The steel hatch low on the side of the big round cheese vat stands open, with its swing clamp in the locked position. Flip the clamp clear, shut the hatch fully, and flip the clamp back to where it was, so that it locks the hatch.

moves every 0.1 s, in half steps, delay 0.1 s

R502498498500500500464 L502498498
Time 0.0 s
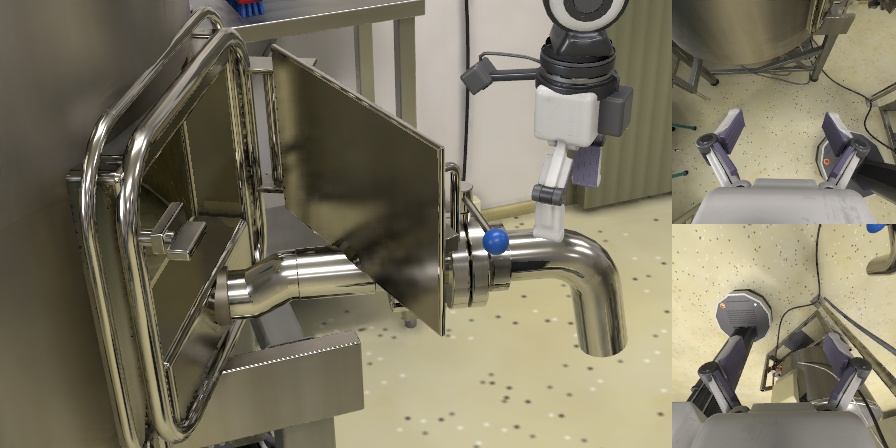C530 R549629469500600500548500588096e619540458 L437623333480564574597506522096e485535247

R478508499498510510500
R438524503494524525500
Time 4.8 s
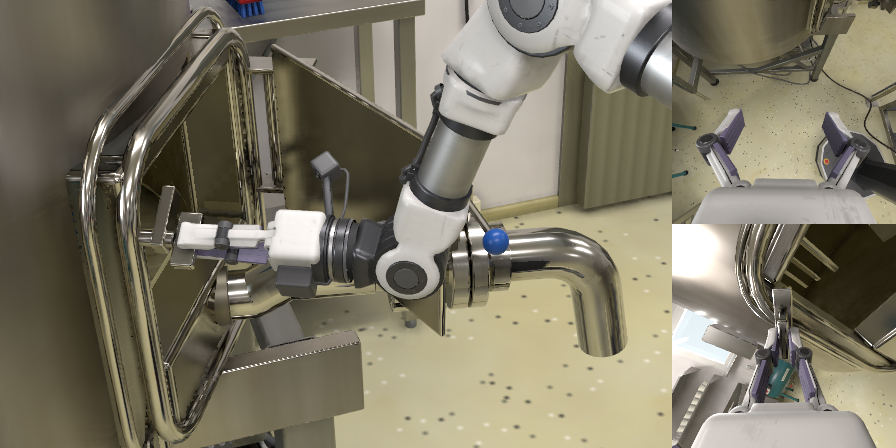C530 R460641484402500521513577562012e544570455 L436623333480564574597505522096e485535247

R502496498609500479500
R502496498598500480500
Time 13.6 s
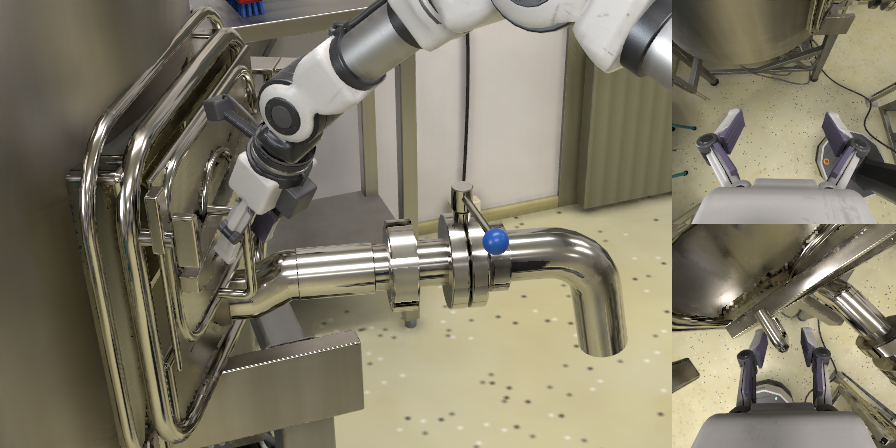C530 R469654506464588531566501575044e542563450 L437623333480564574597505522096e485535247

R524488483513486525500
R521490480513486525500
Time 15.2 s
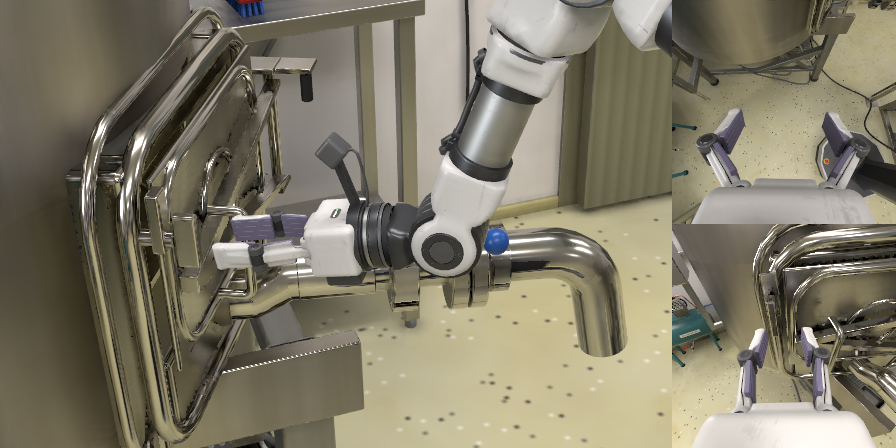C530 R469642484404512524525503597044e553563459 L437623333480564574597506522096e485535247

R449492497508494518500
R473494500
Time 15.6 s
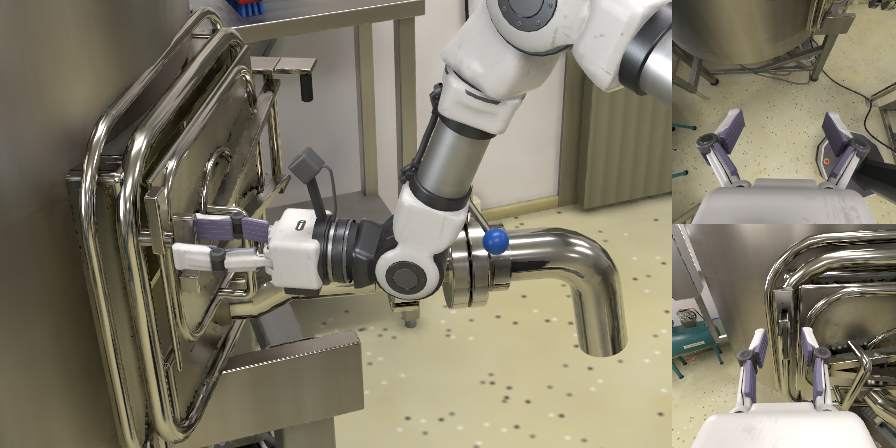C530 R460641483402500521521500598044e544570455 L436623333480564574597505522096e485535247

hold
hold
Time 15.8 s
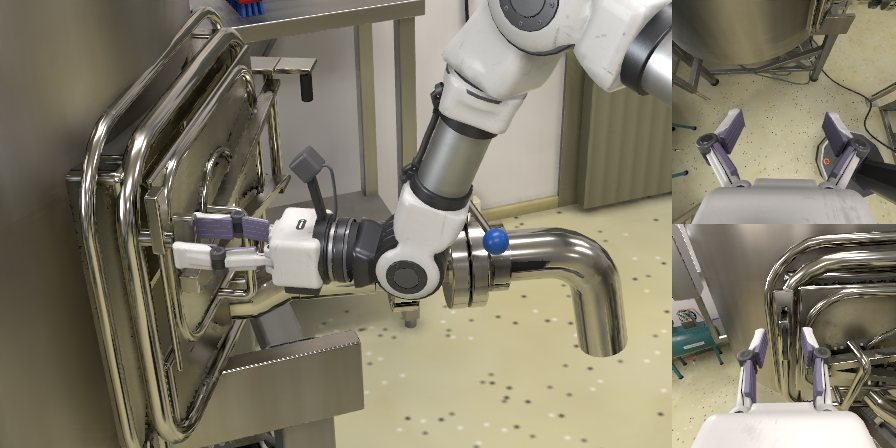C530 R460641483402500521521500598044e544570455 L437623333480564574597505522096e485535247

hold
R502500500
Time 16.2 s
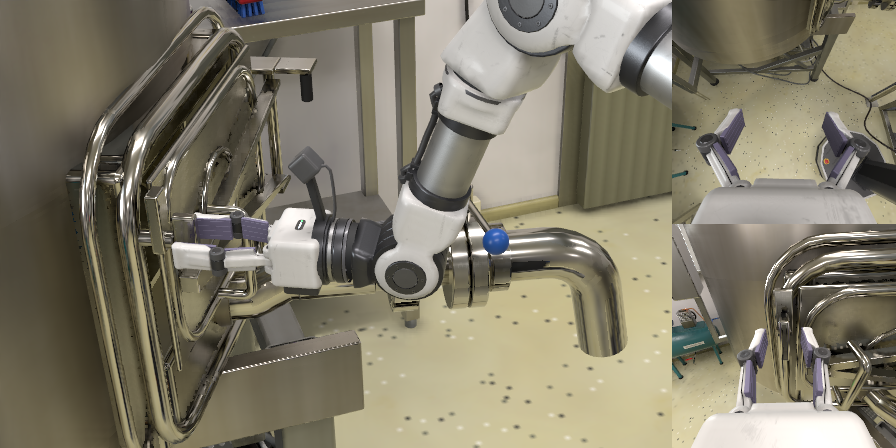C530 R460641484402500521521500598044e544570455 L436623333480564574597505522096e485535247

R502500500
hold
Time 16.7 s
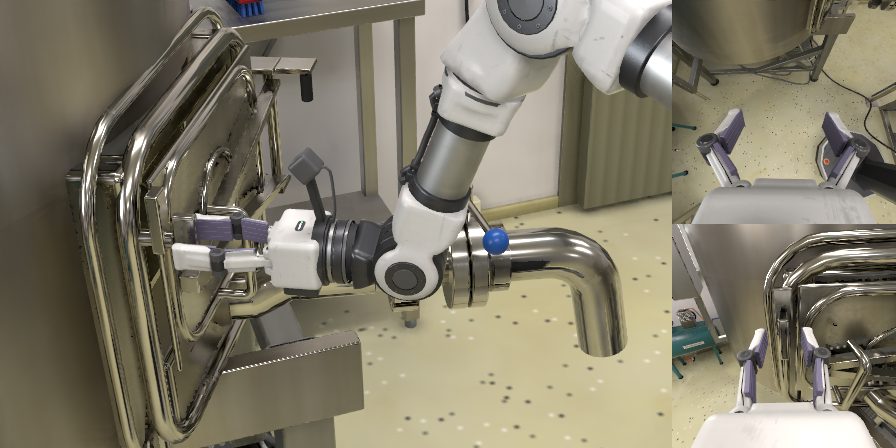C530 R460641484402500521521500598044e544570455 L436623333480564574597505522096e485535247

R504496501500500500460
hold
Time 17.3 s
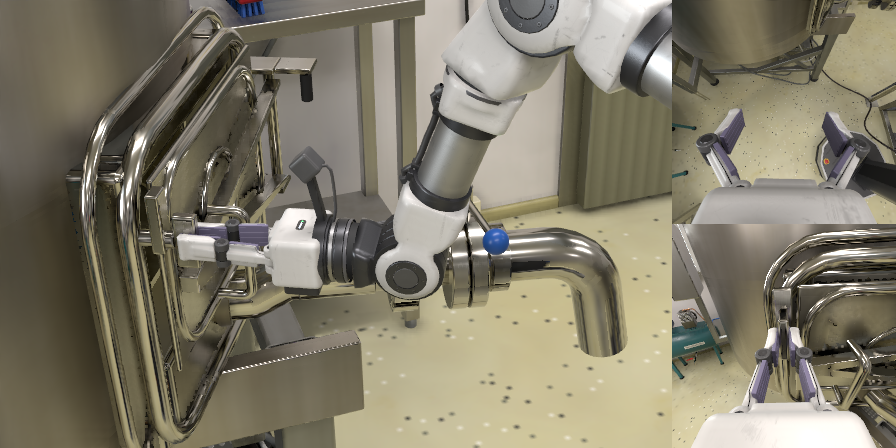C530 R460641484402500521521503598012e544570455 L436623333480564574597505522096e485535247

R502498498409500521500
R502498498397500523500
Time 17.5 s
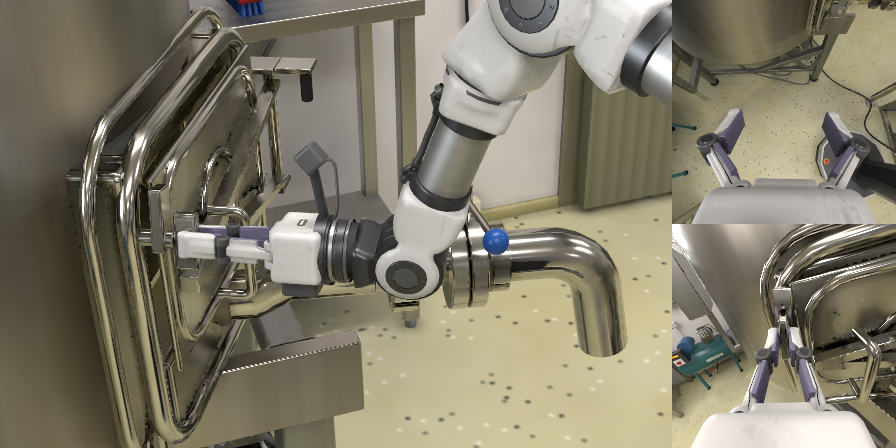C530 R460641484402500521520521596012e544570455 L437623333480564574597505522096e485535247

R502498498391500523500
R502498500388500525500
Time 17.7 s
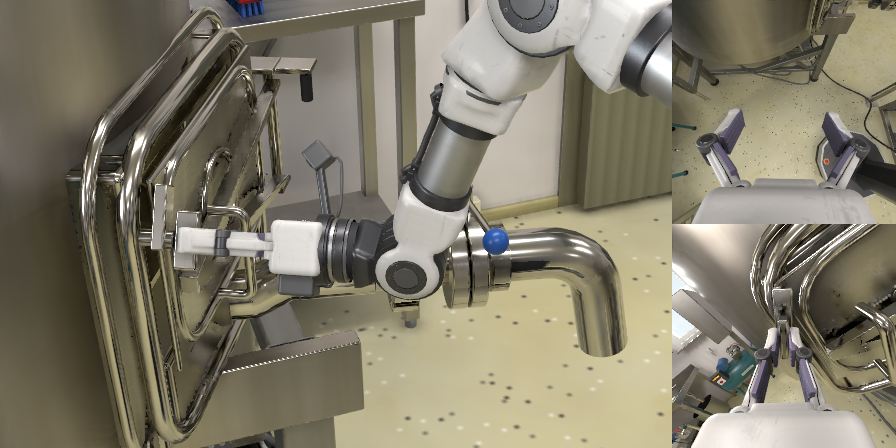C530 R460641484402500521517561577012e544570455 L436623333480564574597505522096e485535247

R502498500388500525500
R502498500388500525500
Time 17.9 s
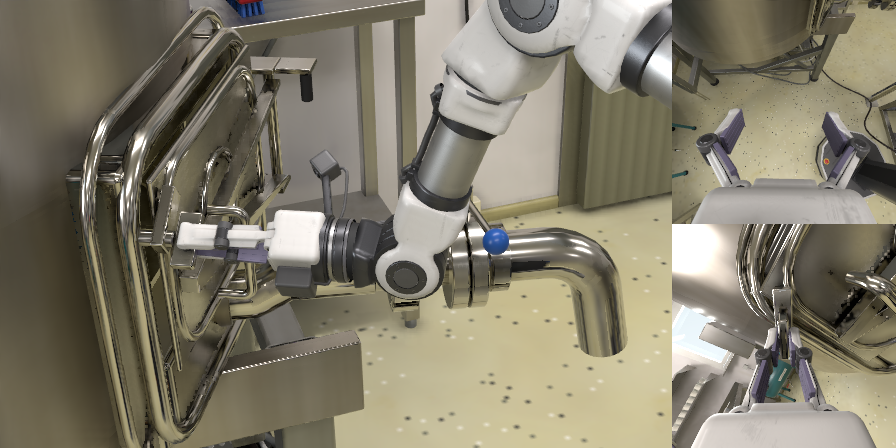C530 R460641484402500521511586549012e544570455 L437623333480564574597505522096e485535247

R502498500386500524500
R502498500390500525500
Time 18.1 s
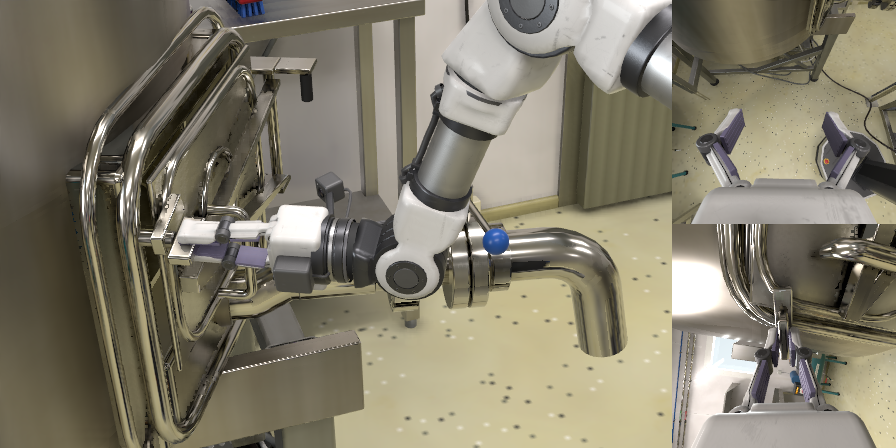C530 R460641484402500521503599514012e544570455 L437623333480564574597505522096e485535247

R502498498406502520500
R502498498423502514500
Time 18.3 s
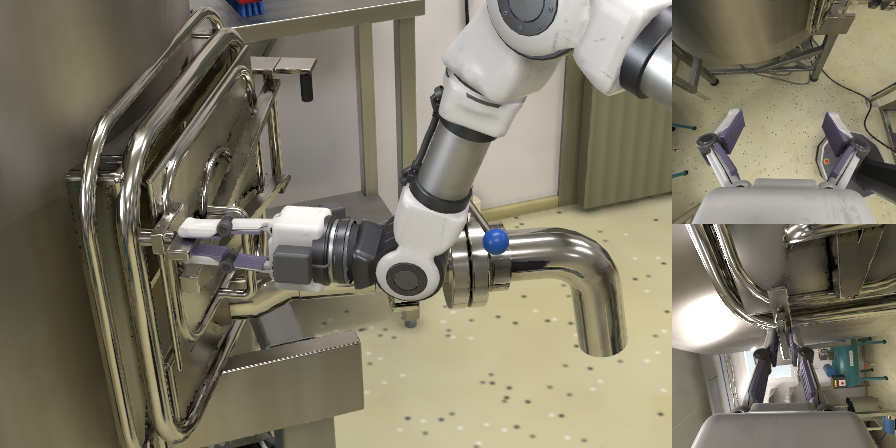C530 R460641484402499520495598480017e544571455 L436623333480564574597505522096e485535247

R500498498453500508500
hold
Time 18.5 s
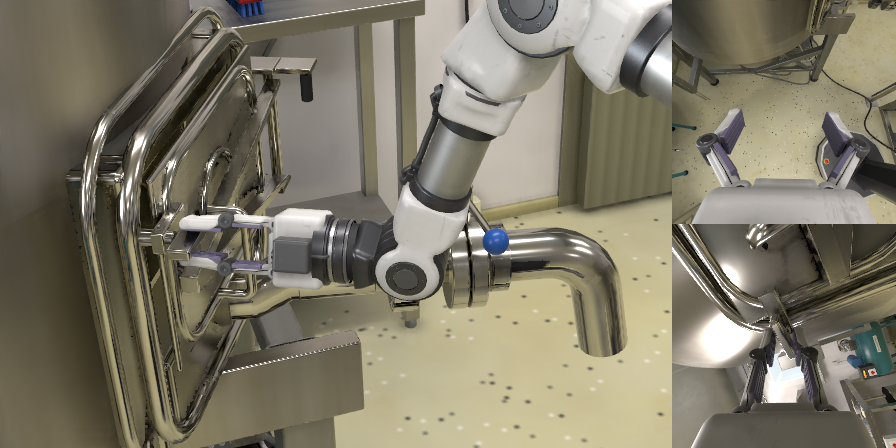C530 R460641484402500521492592461024e544570455 L436623333480564574597505522096e485535247

R502498500487500503500
hold
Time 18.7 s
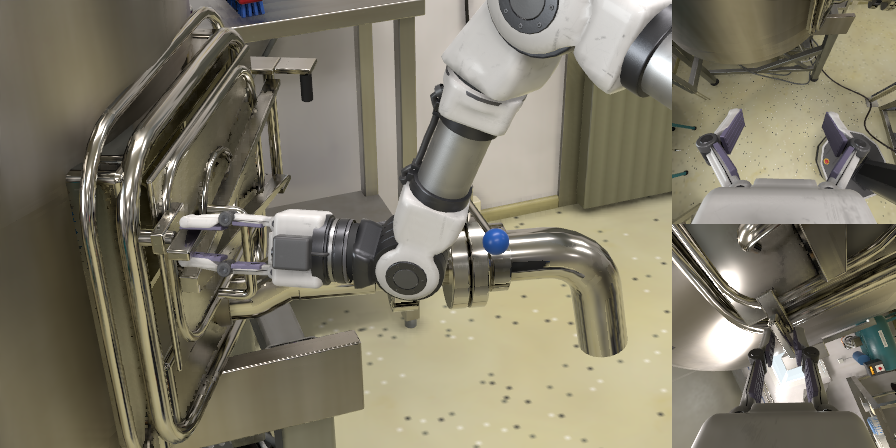C530 R460641484402500521491590458024e544570455 L437623333480564574597505522096e485535247

hold
R502498500491500502518
hold
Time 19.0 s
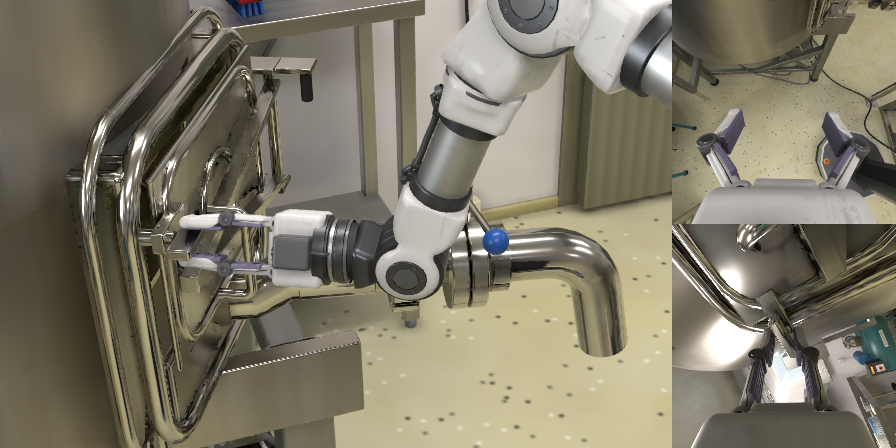C530 R460641484402500521491590458024e544570455 L436623333480564574597505522096e485535247

R500498498491500502500
R502498498
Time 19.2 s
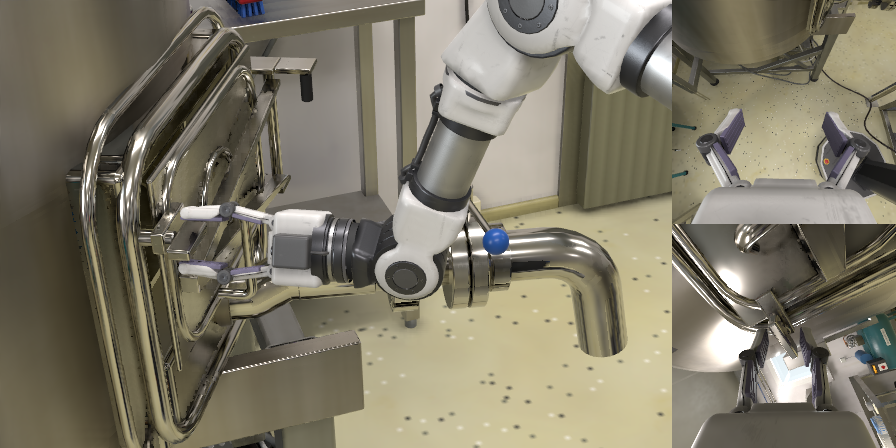C530 R460641484402500521491589456043e544570455 L436623333480564574597505522096e485535247

R520498494498500502540
R549498490498500502540
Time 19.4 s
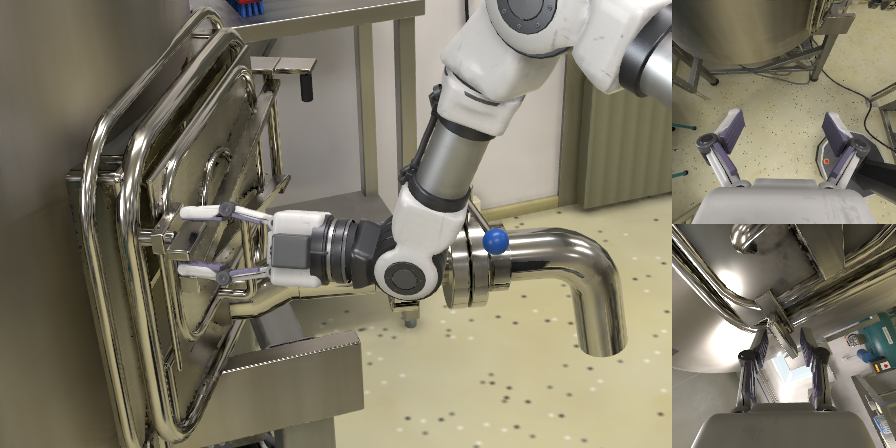C530 R460641484402500521490589455043e544570455 L436623333480564574597505522096e485535247

R581498483500500500540
R605498480500500500520
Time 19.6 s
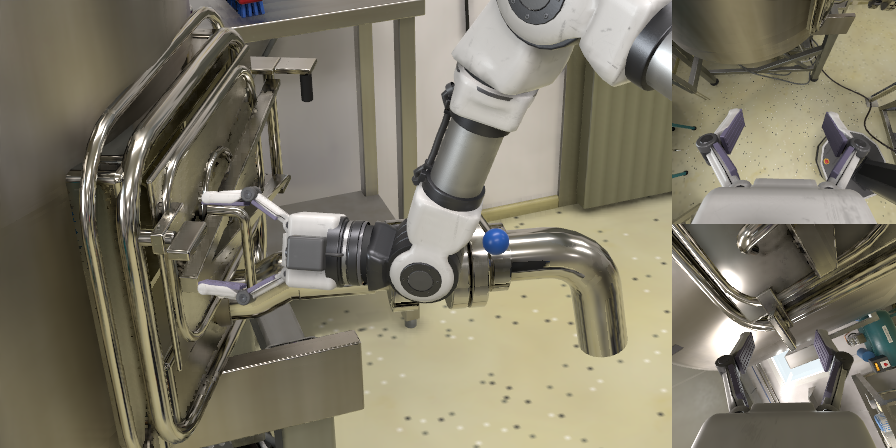C530 R465641482402500521490588454089e546569457 L436623333480564574597505522096e485535247

R613498478
R613498478
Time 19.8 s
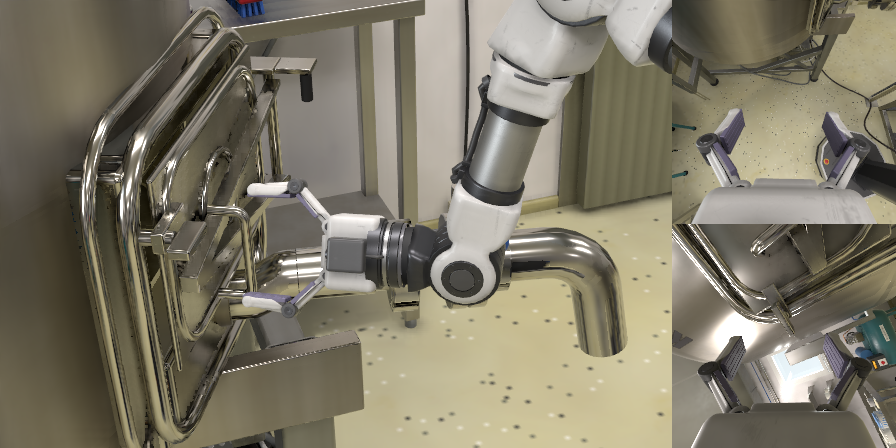C530 R473641481402500522490588454096e553567461 L436623333480564574597505522096e485535247

R588498482
R547500490
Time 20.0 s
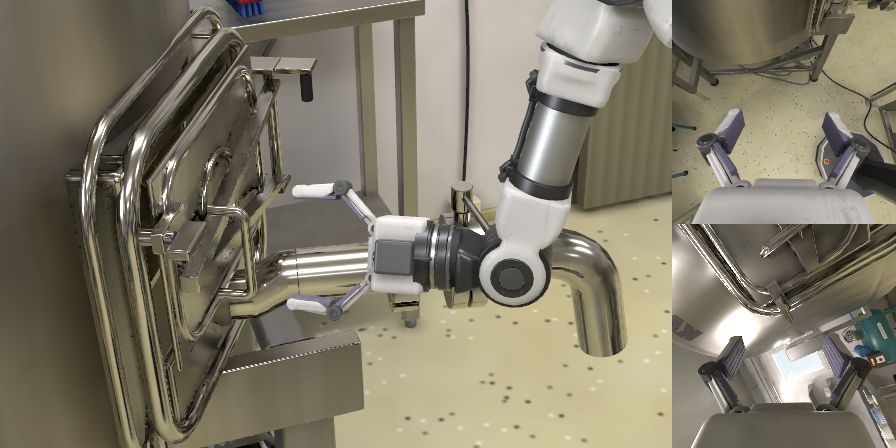C530 R486641478402500522490588454096e563566466 L437623333480564574597505522096e485535247

R513498495
hold
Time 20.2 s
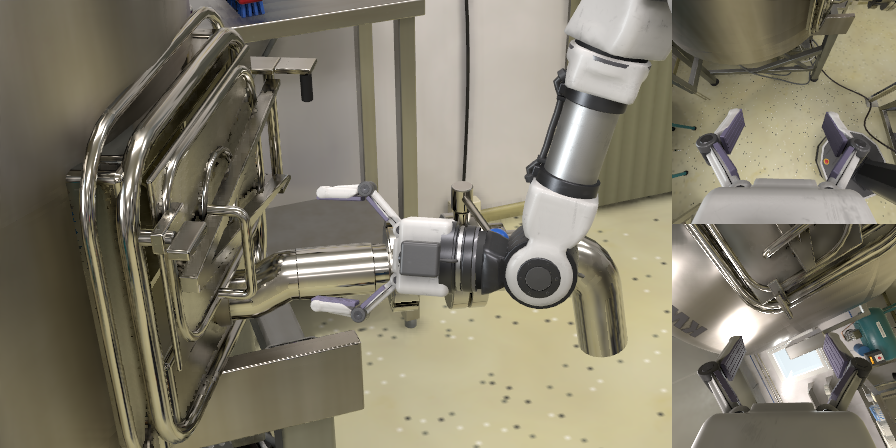C530 R490641478402500522490588454096e569567469 L437623333480564574597506522096e485535247

hold
hold
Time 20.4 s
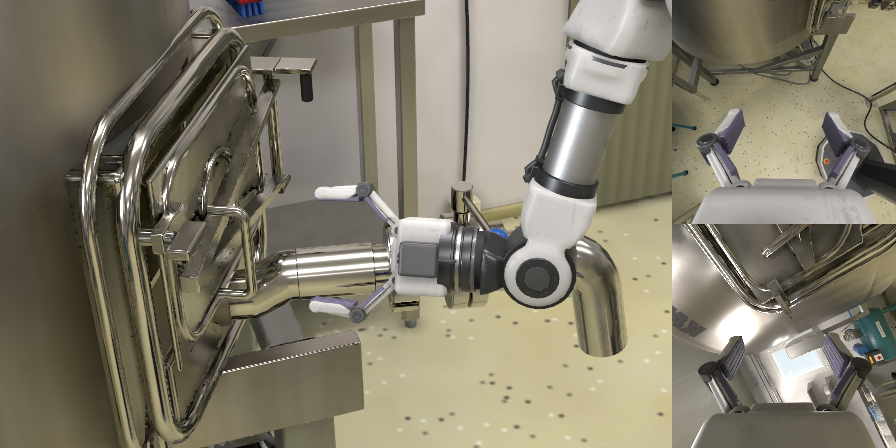C530 R490641477402500521490588454096e569567469 L436623333480564574597505522096e485535247

hold
R506498499
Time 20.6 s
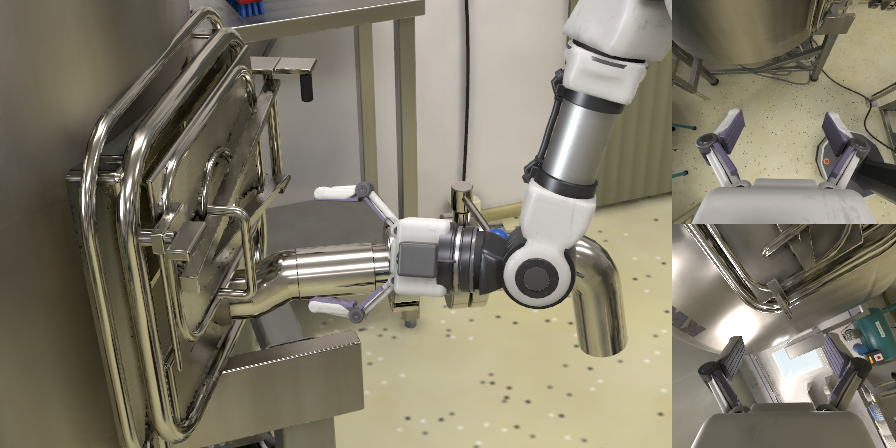C530 R489641477402500521490588454096e569567470 L436623333480564574597505522096e485535247

R506498499
R506498499
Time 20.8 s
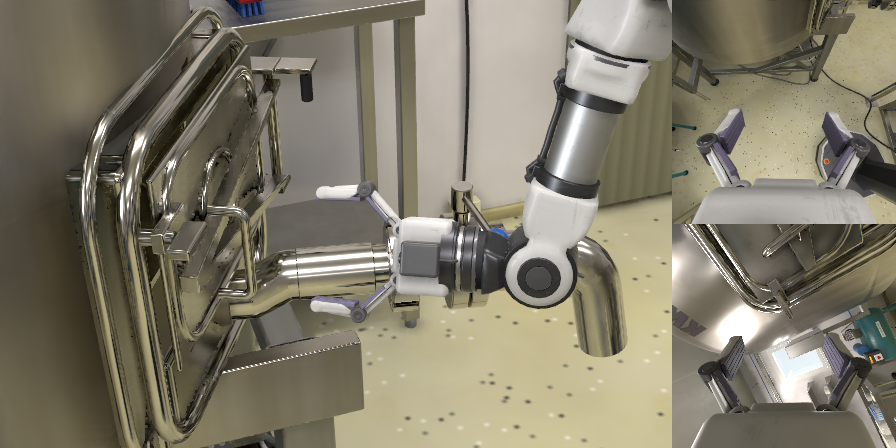C530 R490641477402500521490588454096e569567470 L437623333480564574597505522096e485535247

hold
hold
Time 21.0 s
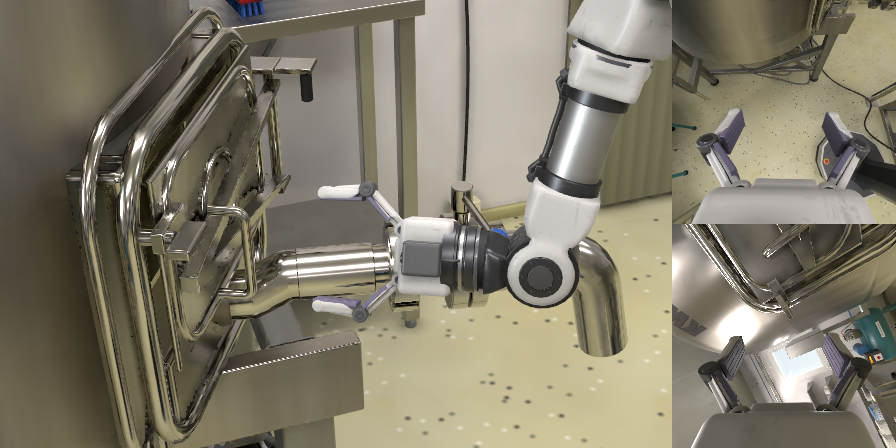C530 R490641477402500521490588454096e570567470 L437623333480564574597505522096e485535247

L502498498
hold
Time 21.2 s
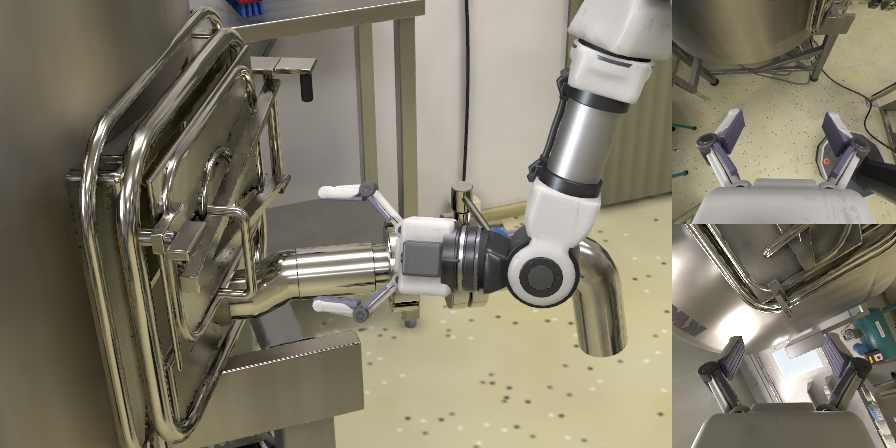C530 R490641477402500521490588454096e570567470 L437623333480564574597505522096e485535247

hold
hold
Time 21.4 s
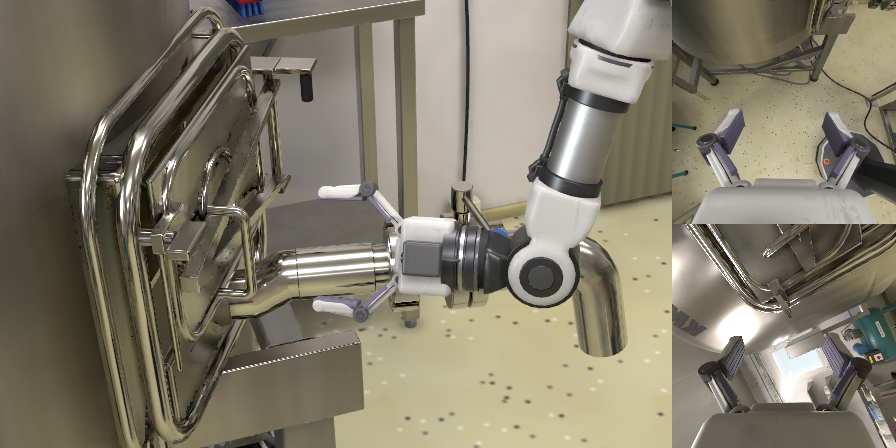C530 R490641477402500521490588454096e570567470 L437623333480564574597505522096e485535247

hold
hold
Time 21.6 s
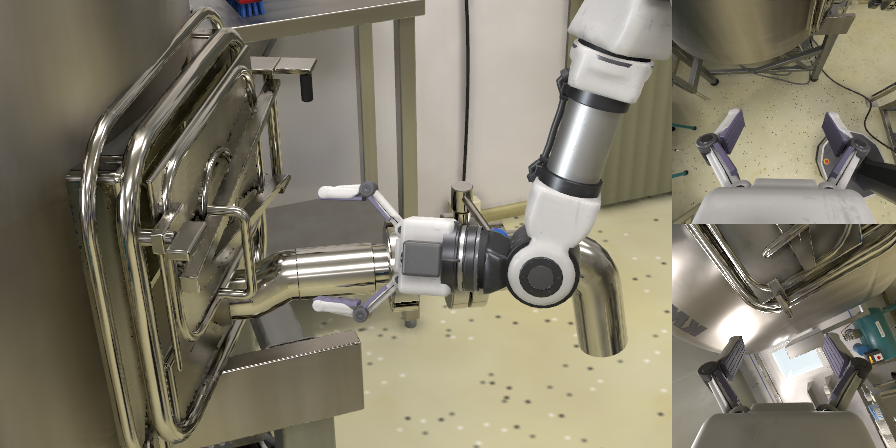C530 R490641477402500521490588454096e570567470 L437623333480564574597505522096e485535247

hold
hold
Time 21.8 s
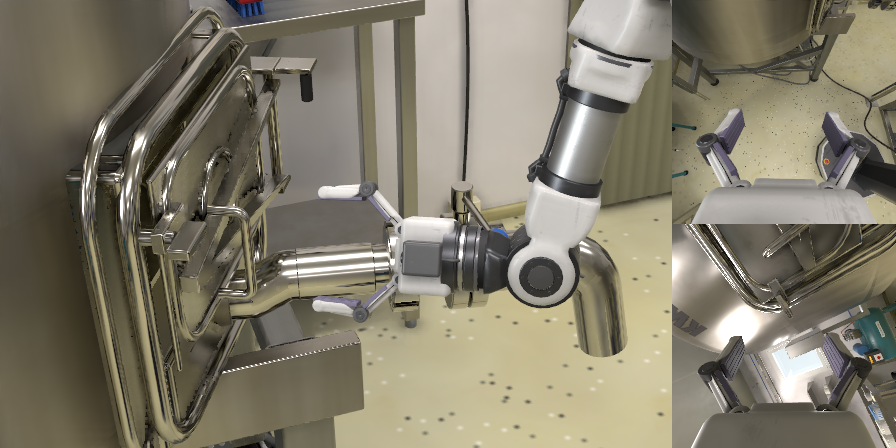C530 R490641477402500521490588454096e570567470 L437623333480564574597505522096e485535247

done
